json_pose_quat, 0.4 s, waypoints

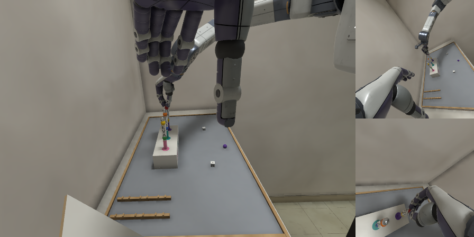R 561 -336 186, 1 0 -100, 70 -71 0, 3, tips 14 36 124, 24 52 124, 7 56 125, -10 43 56, -22 42 51. L 479 151 363, 11 -23 -97, -40 88 -26, 96, tips 15 12 123, 21 -106 124, 4 -106 125, -13 -107 122, -28 -104 102. Base. Camera 493 349 408, 3 -92 -39, -100 -1 -7
{"right": {"position": [0.561, -0.336, 0.186], "rotation": [0.001, 0.926, 0.378, 0.003], "gripper": 0.003, "thumb": [0.014, 0.036, 0.124], "index": [0.024, 0.052, 0.124], "middle": [0.007, 0.056, 0.125], "ring": [-0.010, 0.043, 0.056], "little": [-0.022, 0.042, 0.051]}, "left": {"position": [0.479, 0.151, 0.363], "rotation": [0.029, -0.210, 0.969, -0.126], "gripper": 0.096, "thumb": [0.015, 0.012, 0.123], "index": [0.021, -0.106, 0.124], "middle": [0.004, -0.106, 0.125], "ring": [-0.013, -0.107, 0.122], "little": [-0.028, -0.104, 0.102]}, "base": [0.000, 0.000, 0.000]}

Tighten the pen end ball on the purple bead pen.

{"right": {"rotation": [-0.001, 0.855, 0.518, 0.002], "gripper": 0.000, "thumb": [0.020, 0.051, 0.119], "index": [0.022, 0.048, 0.122], "middle": [0.006, 0.046, 0.119], "ring": [-0.011, 0.043, 0.055], "little": [-0.021, 0.041, 0.052]}}
